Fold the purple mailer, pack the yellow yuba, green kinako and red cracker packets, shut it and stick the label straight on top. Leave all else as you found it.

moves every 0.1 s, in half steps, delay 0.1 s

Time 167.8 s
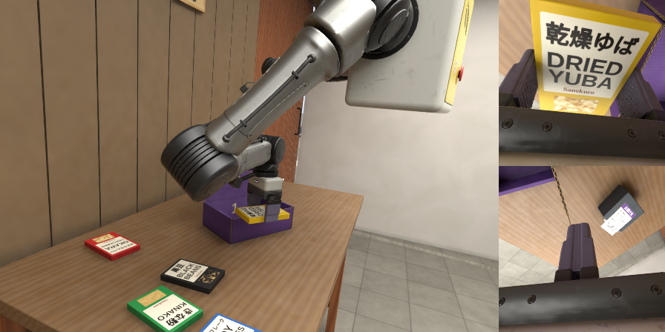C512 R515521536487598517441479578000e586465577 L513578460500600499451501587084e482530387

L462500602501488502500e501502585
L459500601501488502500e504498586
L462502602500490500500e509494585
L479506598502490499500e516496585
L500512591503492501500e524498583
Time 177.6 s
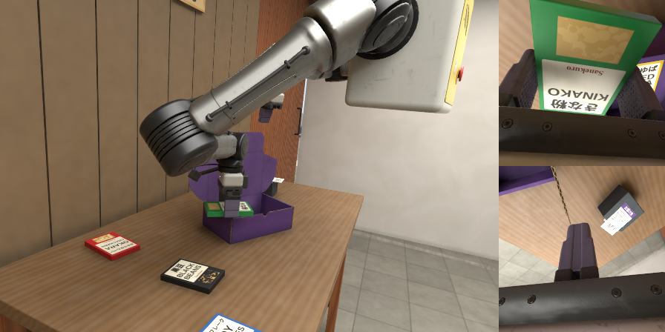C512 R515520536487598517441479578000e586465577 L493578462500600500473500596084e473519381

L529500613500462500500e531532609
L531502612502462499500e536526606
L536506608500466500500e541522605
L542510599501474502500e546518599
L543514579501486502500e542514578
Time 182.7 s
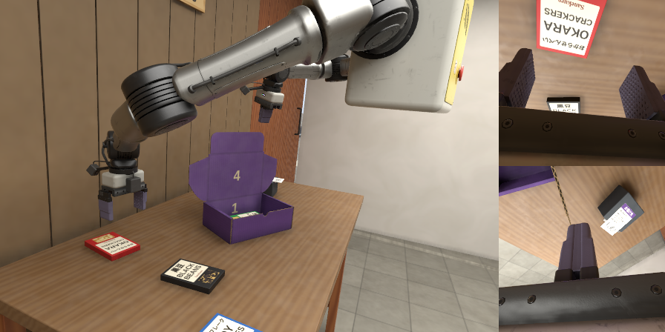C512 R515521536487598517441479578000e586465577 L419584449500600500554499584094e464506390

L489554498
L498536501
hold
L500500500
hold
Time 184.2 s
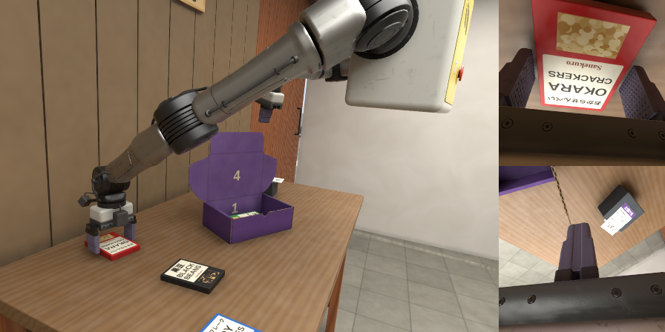C512 R515521536487598517441479578000e586465577 L416605448501600500556500583094e471515407

hold
hold
L500498500500500500497
hold
L500500500
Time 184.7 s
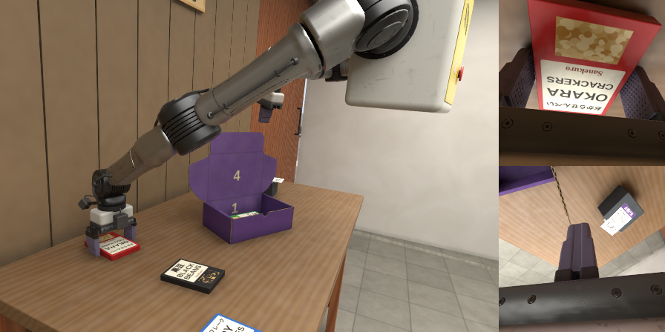C512 R515521536487598517441479578000e586465577 L416607448500600500556500583094e472516409

hold
L500500500500500500497
hold
L500500500500500500497
hold
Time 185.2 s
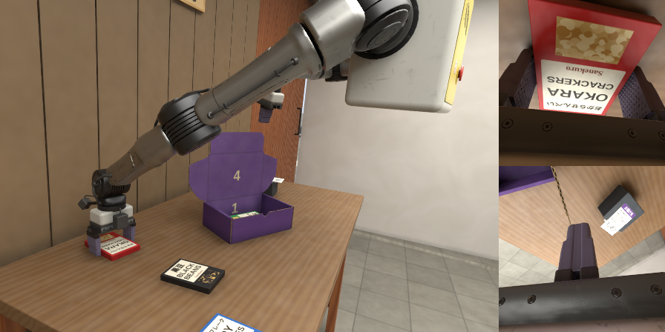C512 R515521536487598517441479578000e586465577 L416607448500600500556500583086e472516409

L500500500500500500497
L500500500
L500496500
L498476501500500500497
L498450501e470470441
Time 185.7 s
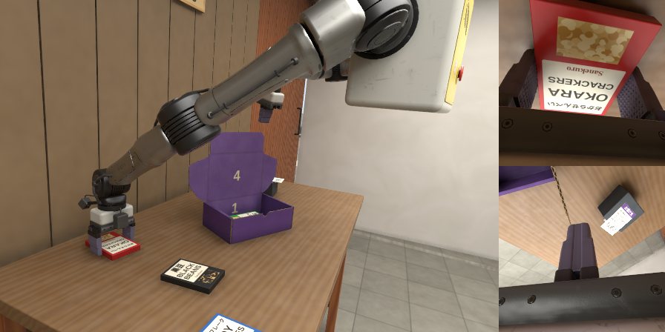C512 R515521536487598517441479578000e586465577 L416605449500600500556500583083e471515407

L499418498
L503398498
L517404503500506500500
L533426510500512500500
L545452513502524499500
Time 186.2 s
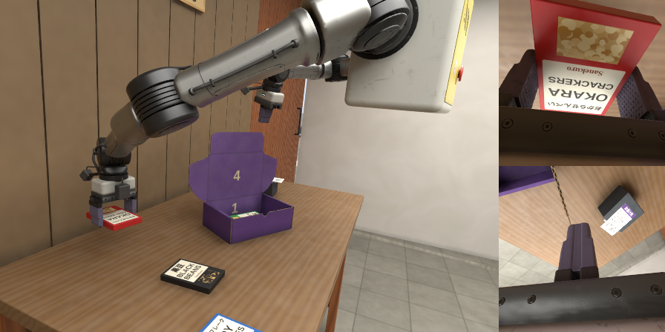C512 R515521536487598517441479578000e586465577 L419583449499600500559501580083e463504388

L552472514502534499500
L560486515499540498500
L567494518499540498500
L569498521500540500500
L571500520500540500500e498496494
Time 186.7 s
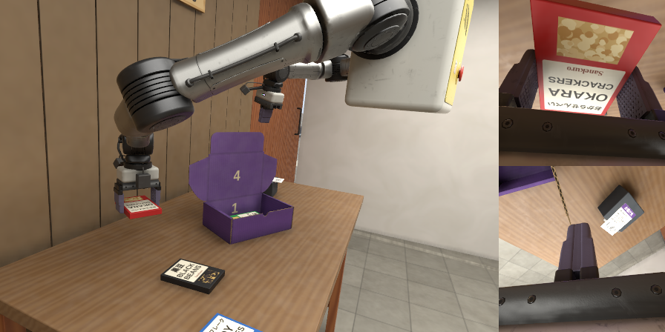C512 R515521536487598517441479578000e586465577 L435579454500600500583500556083e463503383

L571498520500542500500
L569496521502540499500
L570498519499540498500
L571500520499540498500
L569498524500540500500
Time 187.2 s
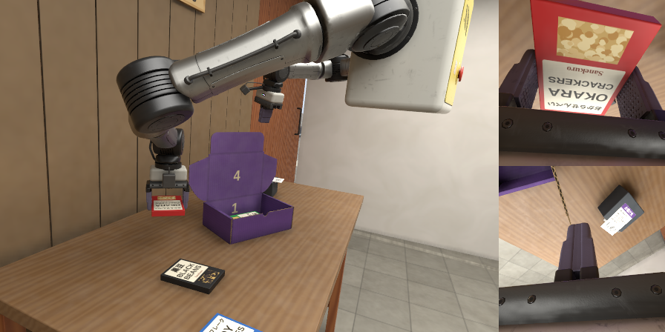C512 R515521536487598517441479578000e586465577 L454579459500600500598500522083e463503383

L567498525500540500500
L564498527500540500500
L564500532500540500500
L562500536500540500500
L560500537499540498500e502502542
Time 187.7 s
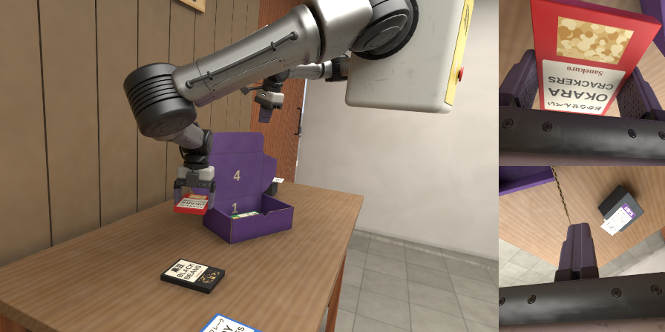C512 R515521536487598517441479578000e586465577 L471578466499600500599501485083e464506390

L556498542501540497500
L556498545502540499500
L555500547500540500500
L554500548500540500500
L551500552500540500500
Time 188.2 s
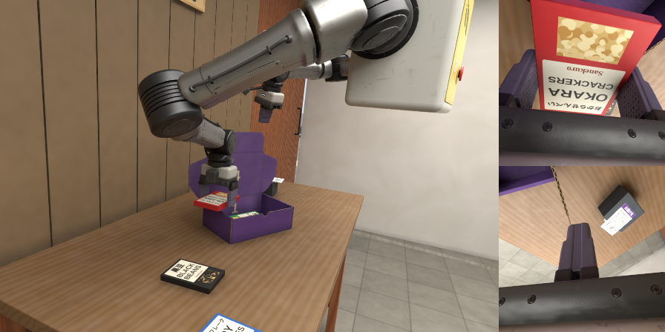C512 R515521536487598517441479578000e586465577 L486578478500600500587500451083e465507403

L551500552500540500500
L551502552500540500500
L551502552500538500500
L552506554500534500500e522502567
L554510556500526500500e527504566
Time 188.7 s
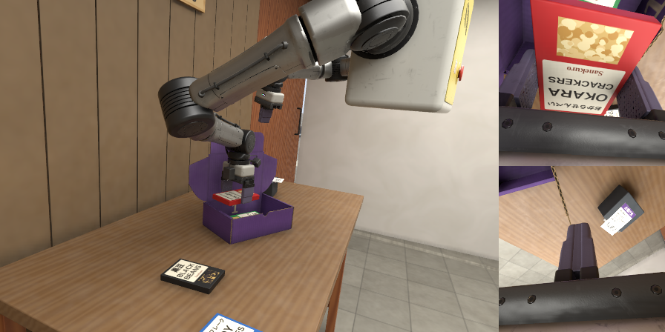C512 R515521536487598517441479578000e586465577 L498579490500600500567500426083e469508416

L549514552e531510558
L540514543500504500500
L524510525
hold
hold
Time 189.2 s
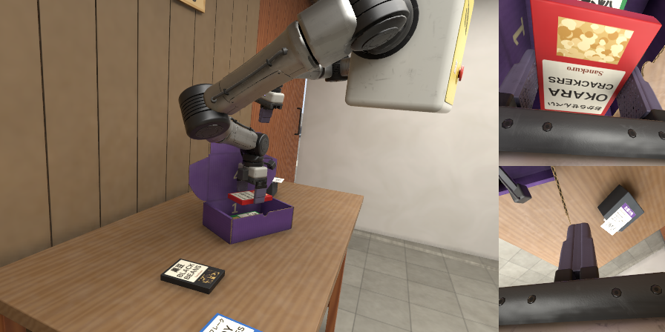C512 R515521536487598517441479578000e586465577 L508582501500600500560500420083e476510430

hold
L500522500
L500546500
L502564499
L500564500
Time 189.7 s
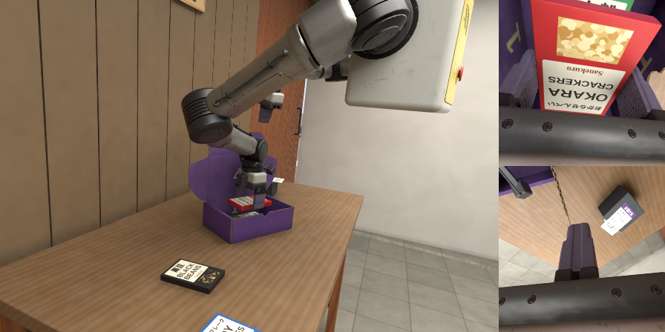C512 R515521536487598517441479578000e586465577 L507590501500600500560500420083e479514430

L500552500
L500536500500500500511
L500518500
hold
hold
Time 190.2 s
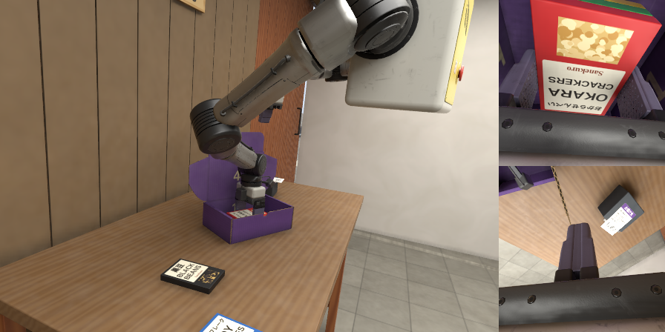C512 R515521536487598517441479578000e586465577 L508598501500600499560500420091e483518431

hold
hold
L498496501
L498478501
L497456499
L491430494e463464488
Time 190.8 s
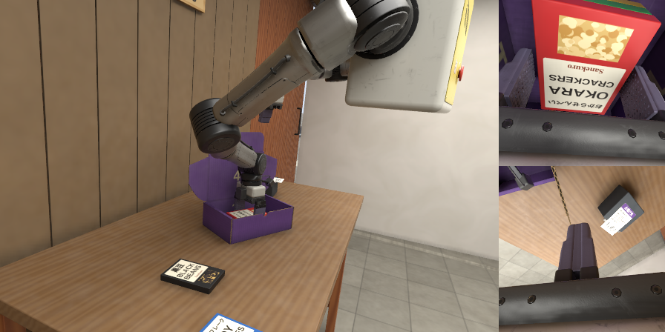C512 R515521536487598517441479578000e586465577 L508597501500600500560500420094e482517431

R496502498 L484414487502500499497e452454479
R484512487 L465416473506500491500
R473524474 L447430456511500483500
R465530465 L431444443513498480497
R466532467 L427452440515498478500
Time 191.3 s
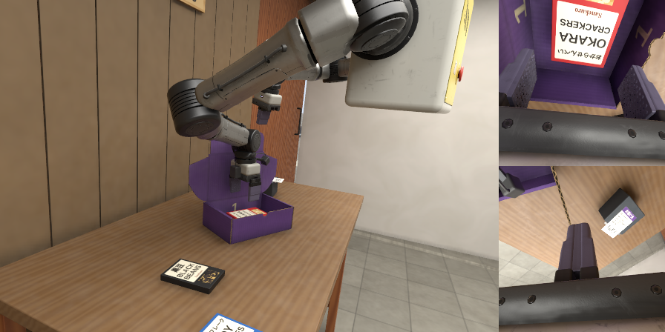C512 R512524533487598517441479578000e580468575 L499576494507600505560500420088e467506415

R480526477 L428456442515500478497
R495520489499498498500 L428456442513500480500
R504514492 L426454446513500480497
R511510491500500500500 L423454453515500478500
R515508483 L417450473515500478497
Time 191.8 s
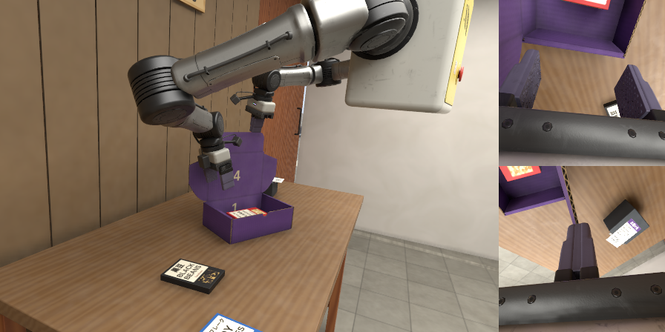C512 R509529528488598516441480578000e576471573 L480563479526595518560499420082e460499390

R520512475 L416448496515500478500
R522516471 L418448525515500478497e492482510
R525520469 L424454541515500478500e494488535
R527526468 L439464545512500482497
R527532465 L458480538508500487500
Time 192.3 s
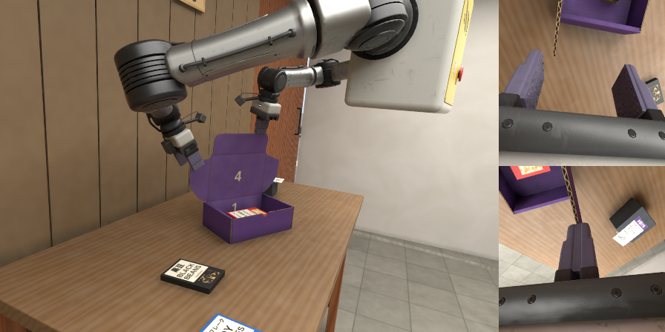C512 R513530522487598517441478578000e575472572 L458550483544585530560497420073e459495393

R527542465 L484502527504500492497
R525550469 L502518518
R521550474 L508516509500498500497
R517546479
R513544484 L500500500500500500497
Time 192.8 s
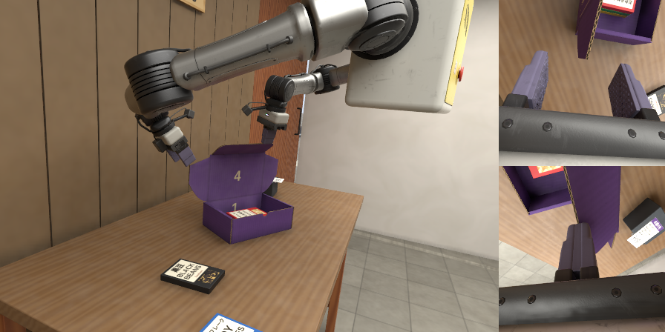C512 R519538514488598517441479578000e573480570 L456551488547582533560497420067e460497398

R508538490
R499502503e501496502 L500502500500500500497
R489462517e503470508 L500500500
R476438533e507452514 L501500502500500500497
R475438543498500501535 L501500502
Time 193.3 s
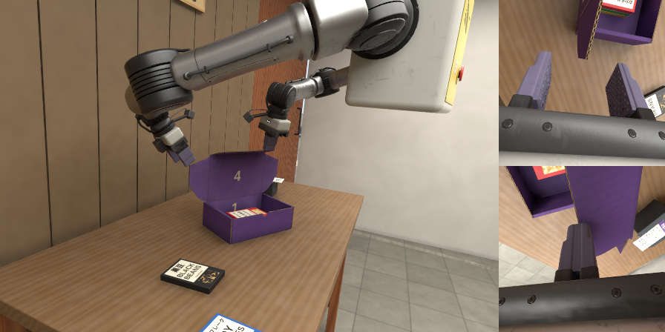C512 R519538514488598517441479578000e574477571 L455551488547582533560497420058e460497398

R497454550492500506500 L500500500500500500497
R526472554483498511500
R549482563476498514500 L502500499500500500497
R556486571472498516500
R554498570472496519500 L500500500500500500497
